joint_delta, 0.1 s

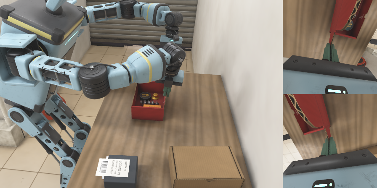R joints 115 24 -84 64 97 -92 -47, 615 -155 193, -6 17 -98, 100 -4 -7, 2. L joints 122 25 -96 64 108 -86 -50, 615 157 200, -6 -18 -98, -100 -1 6, 2. Torso joints 428. Base. Camera 605 -1030 799, -9 81 -58, 99 12 1

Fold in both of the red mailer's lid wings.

R498527500564486524619498 L516524480563496537613499 B500500500
